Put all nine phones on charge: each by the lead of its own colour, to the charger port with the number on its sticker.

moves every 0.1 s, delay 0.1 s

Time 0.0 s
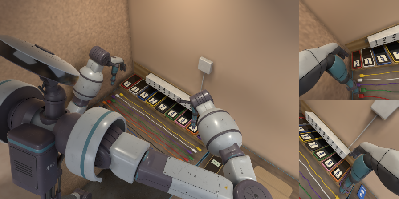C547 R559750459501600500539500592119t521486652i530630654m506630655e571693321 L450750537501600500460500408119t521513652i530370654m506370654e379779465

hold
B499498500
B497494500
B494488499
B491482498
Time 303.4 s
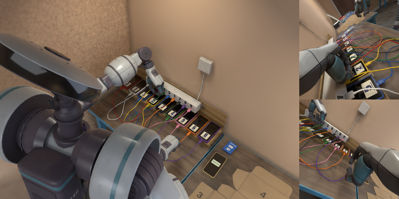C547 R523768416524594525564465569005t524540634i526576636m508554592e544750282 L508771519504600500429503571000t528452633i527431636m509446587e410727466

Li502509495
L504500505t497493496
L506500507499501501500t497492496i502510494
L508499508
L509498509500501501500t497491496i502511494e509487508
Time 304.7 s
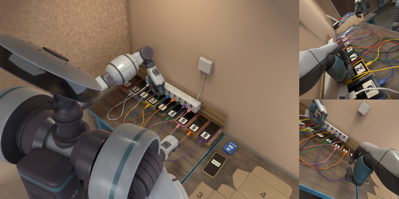C547 R523768416524594525564465569005t524540634i526576636m508554592e544750282 L508770519502600498431503572000t531450633i529430637m509446584e412724467

L501499508
L500498508t496487493i503518489m500500499
L499498508
L500498507t496486492i503519488
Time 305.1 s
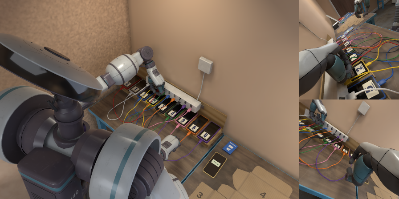C547 R523768416524594525564465569005t524540634i526576636m508554592e544750282 L508770519503600499431503572000t531449633i528430638m509446584e412724467

L502499506i501519488m500499499
Lt497488493
Lt497490495i502517490
Lt497490494
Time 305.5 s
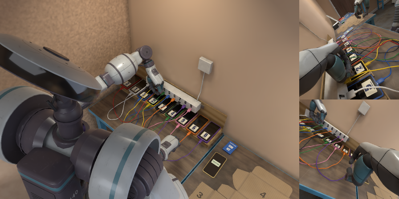C547 R523768416524594525564465569005t524540634i526576636m508554592e544750282 L507769519503600499431503572000t529446631i529432636m509445582e411724467

hold
hold
hold
Lt497492496i502514492
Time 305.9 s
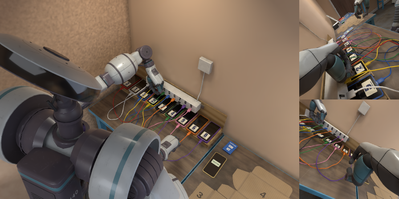C547 R523768416524594525564465569005t524540634i526576636m508554592e544750282 L507769519502600499431503572000t529446631i529432636m509445582e411724467

R500499506498498500500t500497500i500503500 Lt496495497i501512493m500501501
R497498516495493500500e511503520 Lt497496498i502510495m500501502
R494499527493489500500t500498500e515506534 Lt497497498
R493500535490486500500e515508544 Li502509495m500500502
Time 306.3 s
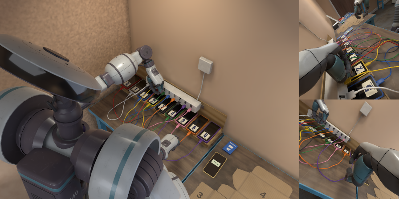C547 R522767418524594524560467572008t524538634i526579636m508554593e546750286 L507769519503600499431503572000t528447631i527433636m509446583e411724467

R492500539489485500500i500500499e513509551 Lt497496498i502510495
R491498541489484500500e513506554 Li501509495
R491500539489484500500e512503553 Lm500500501
R491499539489483499500 Li501509495
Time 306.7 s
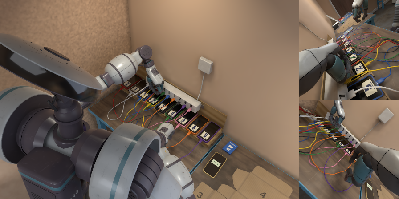C547 R518767433522597513543478588009t524537633i526579635m508554593e551754306 L507769519502600499431503572000t529448631i528433636m509446585e411724467

R490499539490483499500
R488499539492482499500 Lt497495498i502510495
R487498538494482498500 Li502510494
R486497536495482498500 Lt497494497
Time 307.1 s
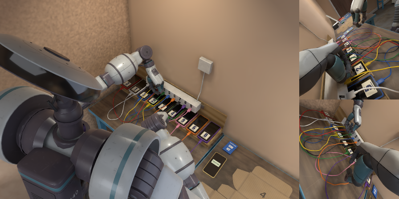C547 R514767448523597504520491598009t524537633i526579635m508554593e555754328 L507769519502600499431503572000t529448631i527433636m509446586e411724467

R485497534497481498500
R485496532499481497500
R485496530501481497500 Li502511494
R484496529502481497500 Lt497493497m500500499
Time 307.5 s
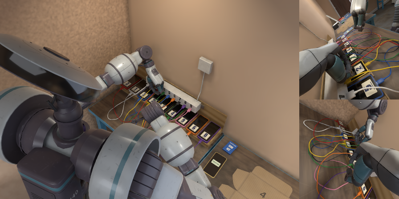C547 R507765462527596506492496600009t524537633i526579635m508554593e557751344 L507769519502600499431503572000t528447631i527433636m509446586e411724467

R484496529502481497500 Li502512493
R484496528503481497500
R484495528503481497500 Lt498492496i503513493
R484496528503481497500 Li503513492
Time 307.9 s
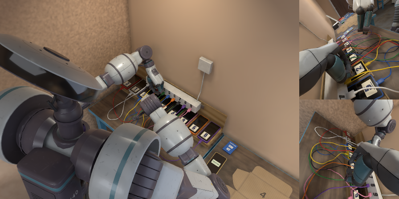C547 R500762474530594516465495594009t524537633i526579635m508554593e559747355 L507769519502600499431503572000t528447631i527433636m509446585e411724467

R484495528503481497500 Lt498491496i503514492m500500499
R484496528502481497500
R487497529502482497500 Lt498491495
R491500532502483498500
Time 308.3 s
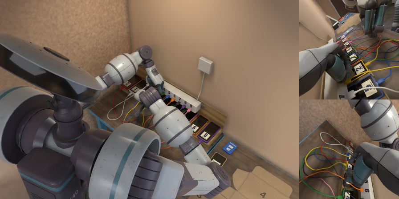C547 R493760485530592527440496580009t524537633i526579635m508554593e561742366 L507769519502600499431503572000t528447631i527433636m509446584e411724467

R496504532502487499500 Lt498490495i503514491
R504508530501493499500
R509511526500497500500 Lt498489494i503515490m500500499
R511512523
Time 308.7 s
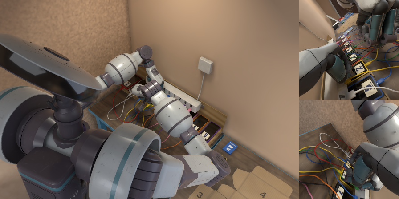C547 R490761498528590534426497568009t524537633i526579635m508554593e561737376 L507769519502600499431503572000t529447631i528433636m509446584e411724467

R509510517 Li503515491
R505505509 Lt498488493i502516490
Re503497501 Lm500499499
Lt499487493i504517490
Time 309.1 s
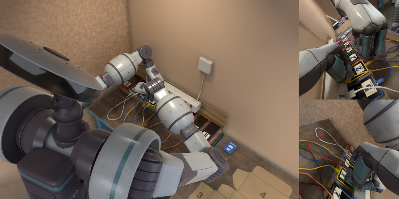C547 R493764505527590534426497567009t524537633i526579635m508554593e560736378 L507769519503600499431503572000t528447631i528434636m509446583e411724467

Li503517489
Lt498486492i503518489m500500499
R502501502
Lt499485491i504518488
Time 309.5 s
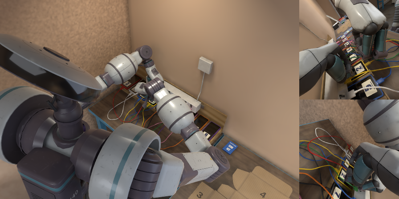C547 R493764505527590534426497567009t524537633i526579635m508554593e561736378 L507769519503600499431503572000t529447631i528434636m509445582e411724467

Li504519488m500500499
Lt499484491
Li504520487
R502503503 Lt499483490m500500499
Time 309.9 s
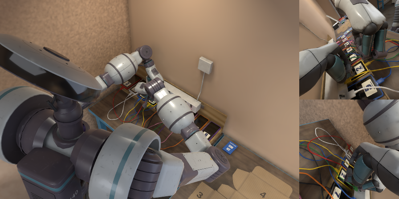C547 R493764505527590534426497567009t524537633i526579635m508554593e561735378 L507769519503600499431503572000t528447631i528434636m509445581e411724467

R502503504 L504502506i504521486
R502503503 Lt499482489i504521486
Li504521485
Li504522485m500500499
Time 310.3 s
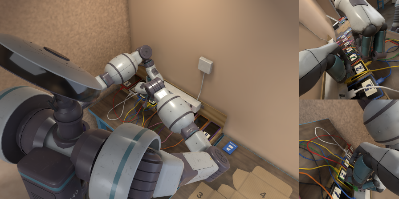C547 R494764505527590534426497567009t524537633i526579635m508554593e561735379 L507769519503600499431503572000t529447631i528434636m509445580e411724468

Lt500481488
R503504503
R505509506 Lm500499499
R506512508
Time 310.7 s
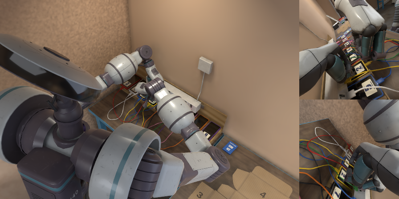C547 R494764505527590534426497567009t524537633i526579635m508554593e561735378 L507769519503600499431503572000t529447631i528434636m509445579e411724467

R507513508
R507512508
R507512507
R505509506
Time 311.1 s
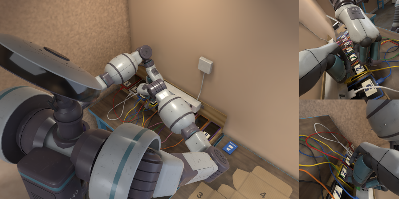C547 R497769508527590534426497567009t524537633i526579635m508554593e560736379 L507769519503600499431503572000t529447631i528434636m509444578e411724468

hold
hold
hold
hold
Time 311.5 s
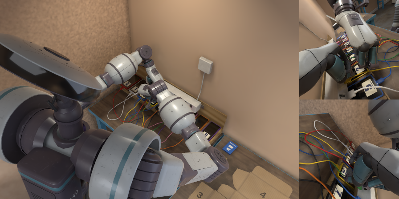C547 R497771509527590534426497567009t524537633i526579635m508554593e560736379 L507769519503600499431503572000t529447631i528434636m509444578e411724468

Rt500502500i500498500
Rt500505500i500495501
R501502502
Rt500504500i501495500
Ri501494500
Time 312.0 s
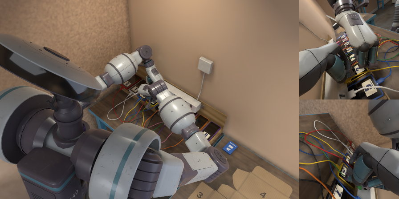C547 R497771509527590534426497567003t524541633i526575636m508554593e560736379 L507769519503600499431503572000t529447631i528434636m509444578e411724468

Rt500503500i501494500
Rt500503500i500494500
Rt500504500i500495500
Rt500504499i500496499
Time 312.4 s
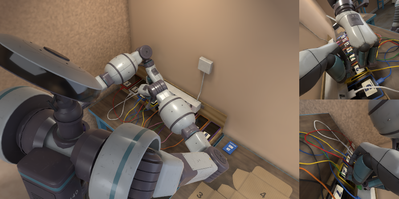C547 R497771509527590534426497567000t524544634i527568636m508554593e560736379 L507769519503600499431503572000t529447631i528434636m509444578e411724468

Rt500505499i501494498
Rt500505499
Rt500501499i500499499
Rt501510495i502490494m500500498
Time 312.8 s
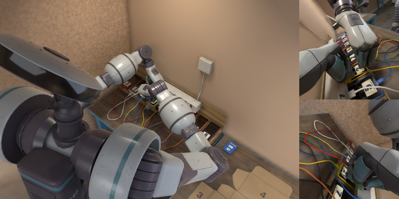C547 R497771509527590534426497567000t524546634i528566636m508554593e560736379 L507769519503600499431503572000t529447631i528434636m509444578e411724468

Rt503519489i504482488m500499496
Rt504524485i505478484
Ri505479485m500500496
Rt503521488m500500496
Rm500500496
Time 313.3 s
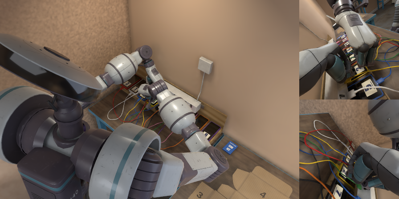C547 R498771509527590534426497567000t525550632i528563634m508554588e560736379 L507769519503600499431503572000t529447631i528434636m509444578e411724467

Rm500500496
Rm500500496
Rm500500496
Rm500501497
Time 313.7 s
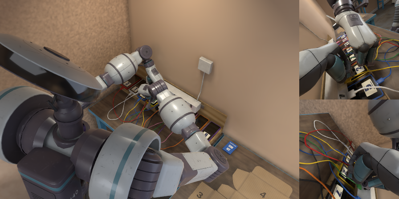C547 R498771509527590534426497567000t524550632i528563634m509554583e560736379 L507769519503600499431503572000t529447631i528434636m509444578e411724467

Rm500501498
Rm500501498
Rm500501499
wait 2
L503501505
L503501504
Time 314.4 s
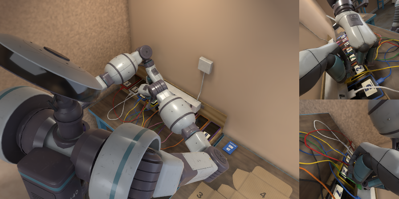C547 R498771509527590534426497567000t524550632i528563634m509556579e560736379 L507769519503600499431503572000t529447631i528434636m509444578e411724467

R500501500 L502501503
L501501502
R500500500 L500500501
L500500500
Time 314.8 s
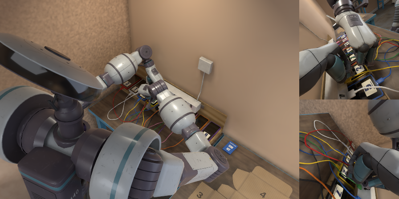C547 R498771509527590534426497567000t524550632i528563634m509556579e560736379 L507769519503600499431503572000t529447631i528434636m509444578e410725467

Lt500481488
hold
hold
hold
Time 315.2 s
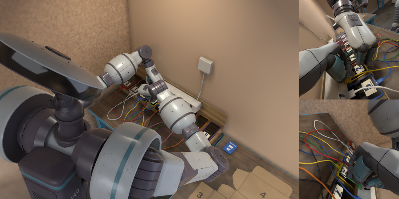C547 R498771509527590534426497567000t524550632i528563634m509556579e560736379 L507769519503600499431503572000t528447632i528434636m509444578e410725467

hold
L500500499t499483490i504519487m500501501
Lt498494495i502508493m500501506
L500500499t496507500i499495498m499502512
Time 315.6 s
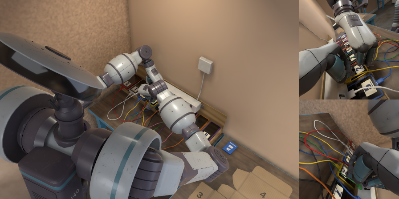C547 R498771509527590534426497567000t524550632i528563634m509556579e560736379 L507769519503600499431503572000t528447632i528434636m509444579e410725467

Lt496512502i498490500m499500510
Lm500500507
Li499495501
Lm500500502
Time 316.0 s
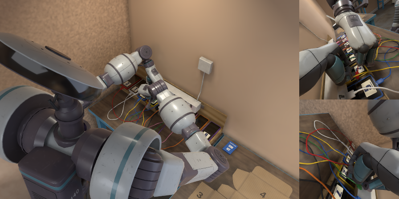C547 R498771509527590534426497567000t524550632i528563634m509556579e560736379 L507769519503600499431503572001t524457633i527426635m508445591e410725467

hold
Lm500500501
hold
hold
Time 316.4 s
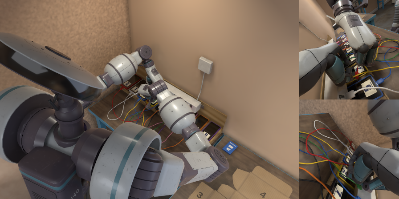C547 R498771509527590534426497567000t524550632i528563634m509556579e560736379 L507769519503600499431503572004t524460633i526424635m508445592e410725467

L499489499
L498479499500499500500
L496475501500496499500
L493480502500492498500
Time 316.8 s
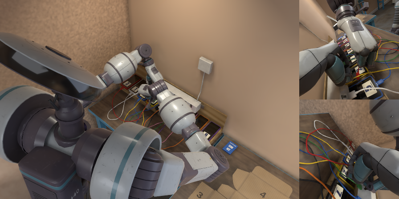C547 R498771509527590534426497567000t524550632i528563634m509556579e560736379 L507765518503600499430503572004t524460633i526424635m509446593e409724468

L489487506501487497500
L487493509501483496500
L487497509501481496500
L487498509501481496500
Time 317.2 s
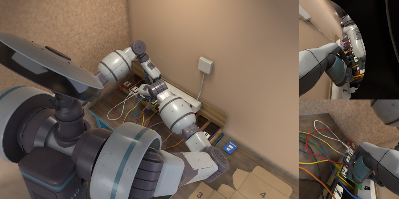C547 R498771509527590534426497567000t524550632i528563634m509556579e560736378 L503758521507600501419505558004t524460633i526424635m509446593e401728466

L487498509501482495500
L487498509501482495500
L487499509501482496500
L487498509502482496500
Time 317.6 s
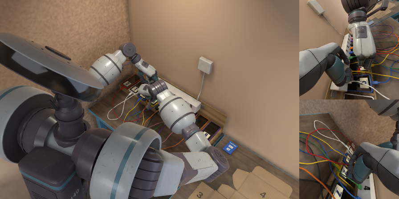C547 R498771509527590534426497567000t524550632i528563634m509556579e560736379 L498758525512599504406510534004t524460633i526424635m509446593e390734461

L487498509502481495500
L487499508501481495500
L486498507501482496500
L486498506501482496500
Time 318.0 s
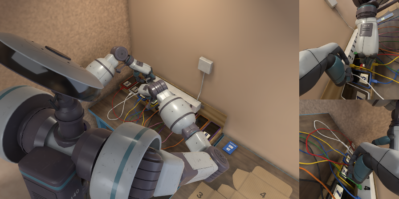C547 R498771509527590534426497567000t524550632i528563634m509556579e560736379 L492757529516598509401516507004t524460633i526424635m509446593e382740455

L485499505501482495500
L483500504501482495500
L481499501501482495500
R500498500 L478499498501482495500
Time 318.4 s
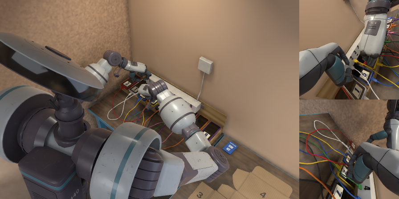C547 R498771509527590534426497567000t524550632i528563634m509556579e560736378 L486756532520597515404522481004t524460633i526424635m509446593e375746447

R499490497500501500500 L471501490500482495500
R497481494500503500500 L465502483499483494500e477521459
R495475492500503500500 L460502475498484494500e474521452
R491475490 L456503470498486493500e471519448
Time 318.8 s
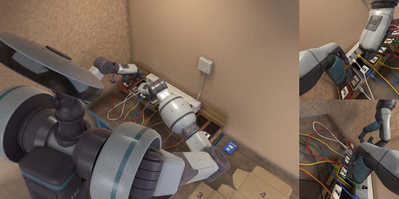C547 R497767508527590534427496568000t524550632i528563634m509556579e561736379 L474756528523595520415529457004t524460633i526424635m509446593e366754433

R484476488498495500500 L455504468498487493500
R476480484497489501500 L455506468497487494500
R472480483496485501500 L456505468497487495500
R469483482495483501500 L457507467497487495500e480509440
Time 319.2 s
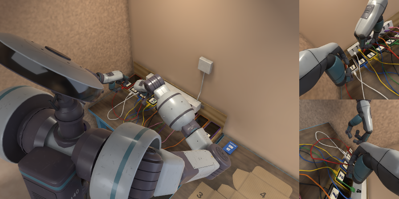C547 R490757503525591534423497564000t524550632i528563634m509556579e562733380 L455757516529593522429536439004t524460633i526424635m509446593e353761410

R468485482495482501500 L458510465497488497500e484507438
R467487484496481502500 L458512465497489498500e485503439
R465493488496481501500 L459512465498490499500e486500440
R463500493496482500500 L460514464497490500500e489498439
